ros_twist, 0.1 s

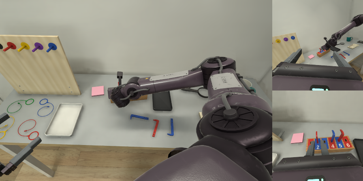R 580 -371 117, 67 -46 -58, -56 -83 0, 19. L 473 41 327, 33 -94 -7, -92 -31 -24, 110. Camera 113 -55 689, 50 -47 -73, -68 -73 0

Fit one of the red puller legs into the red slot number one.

right_twist: {linear: {x: 0.091, y: -0.044, z: -0.087}, angular: {x: 0.01, y: 0.01, z: -0.08}}
right_gripper: {position: 0.019}
left_twist: {linear: {x: 0.000, y: 0.000, z: 0.000}, angular: {x: 0.00, y: 0.00, z: 0.00}}
left_gripper: {position: 0.110}
